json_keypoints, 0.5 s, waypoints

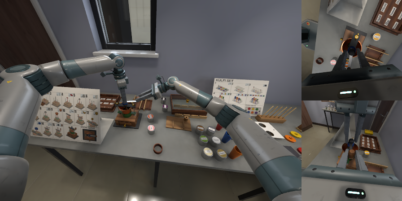R 690 154 221, -10 89 -45, 99 10 -1, 27. L 673 246 217, 0 0 -100, 89 46 0, 40. Base. Camera 143 10 640, 78 8 -62, 10 -100 0
{"right": {"points": [702.1, 48.1, 275.0, 666.9, 151.9, 220.9, 713.6, 156.9, 220.3]}, "left": {"points": [672.8, 245.7, 337.2, 699.1, 259.6, 217.2, 646.0, 231.9, 217.3]}, "base": [0.0, 0.0, 0.000]}

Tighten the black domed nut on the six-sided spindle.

{"right": {"points": [702.1, 48.1, 275.1, 680.1, 153.3, 220.7, 700.2, 155.4, 220.4]}, "left": {"points": [673.0, 245.7, 337.0, 681.6, 250.3, 217.0, 663.9, 241.1, 217.1]}, "base": [0.0, -0.1, 0.000]}
